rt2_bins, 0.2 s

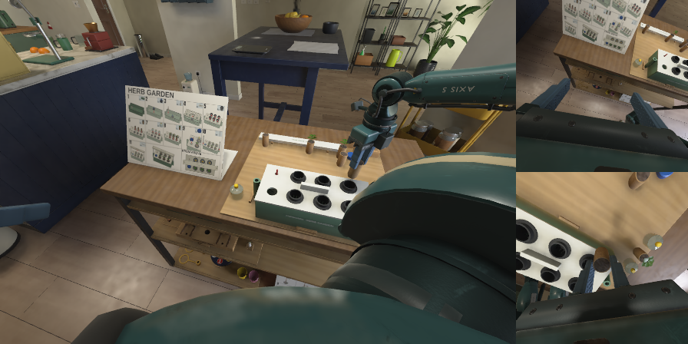R 278 -533 167, 0 -1 -100, -13 -99 1, 29. L 429 149 319, 50 -51 -70, -71 -71 1, 110. Base. Head -35 44. Camera 97 -47 533, 59 -42 -69, -58 -82 0

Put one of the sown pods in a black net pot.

0 118 147 135 128 128 121 199 128 128 128 128 128 128 0 128 128 128 128 128
